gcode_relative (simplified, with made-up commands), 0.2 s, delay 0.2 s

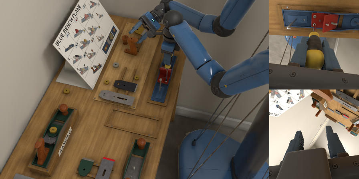R 517 -303 170, 64 73 -25, -66 35 -66, 50. L 365 -162 179, 0 0 -100, -35 -94 0, 30. Base. Camera 456 839 1269, 4 -60 -80, -100 -6 0

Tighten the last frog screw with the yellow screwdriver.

T2 G91 G1 X0.4 Y0.0 Z0.0 A0.1 B-0.4 C-0.6 S1.1
